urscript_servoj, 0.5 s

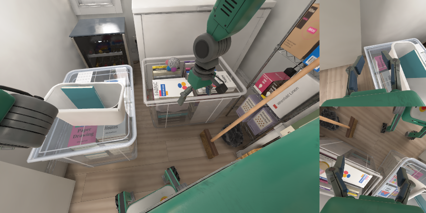R joints 149 4 0 132 -12 -17 9, 363 -302 708, 0 0 -100, 0 100 0, 116. L joints 145 -4 31 136 -95 -67 10, 413 265 786, 52 63 -58, 86 -39 34, 46. Torso joints 94. Base. Camera 112 -35 1090, 56 -25 -79, -41 -91 0
servoj([2.6028, 0.0631, 0.0004, 2.3118, -0.2037, -0.2949, 0.1629]) # right
rq_move(0) # right
servoj([2.5326, -0.0690, 0.5405, 2.3768, -1.6645, -1.1700, 0.1666]) # left
rq_move(154) # left
set_torso([0.094])
set_base([0.000, 0.000, 0.0000])

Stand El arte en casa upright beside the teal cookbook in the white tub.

servoj([2.5967, 0.0856, -0.0162, 2.3122, -0.2151, -0.2869, 0.1478]) # right
servoj([2.5353, -0.0844, 0.5604, 2.3649, -1.6377, -1.1808, 0.1548]) # left
set_base([0.009, 0.028, 0.0863])
